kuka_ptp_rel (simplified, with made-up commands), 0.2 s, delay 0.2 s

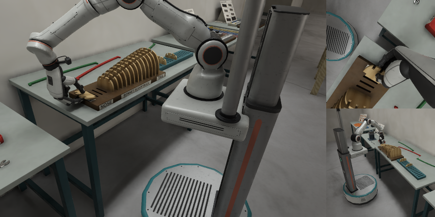R joints -19 52 73 -37 76 -70, 637 94 858, -20 -78 -59, 15 57 -81, 14, tips 22 52 173, 33 87 177, 9 88 176, -14 57 89, -30 57 80. Torso joints 553. Base. Camera -56 873 1381, 27 -81 -51, -93 -35 6

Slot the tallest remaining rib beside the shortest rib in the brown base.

PTP_REL {A1 -0.58, A2 0.99, A3 -1.70, A4 -2.04, A5 2.63, A6 -0.18}
GRIP(30.6)
SET_ring({ring_x 0.1, ring_y -0.3, ring_z 0.8})
SET_little({little_x -0.2, little_y 0.2, little_z 1.1})
